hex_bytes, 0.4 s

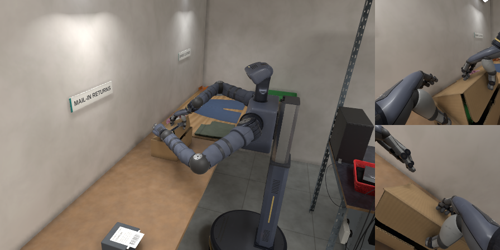R -44 755 1666, -12 99 4, -93 -12 34, 72, tips 15 2 125, 21 89 125, 4 90 125, -12 90 122, -27 92 108. L -126 741 1519, 9 71 70, 65 49 -58, 93, tips 15 7 124, 21 -101 126, 4 -101 125, -12 -102 122, -27 -99 105. Base. Camera 1742, 1 41 91, 100 -3 0

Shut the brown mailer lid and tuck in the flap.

8017CF87071880180A6947FA80D7F98047D57FF8007F37FD8017AF8008017B1805800800800800800800073800800800800800800800800800800800800800800800800800800
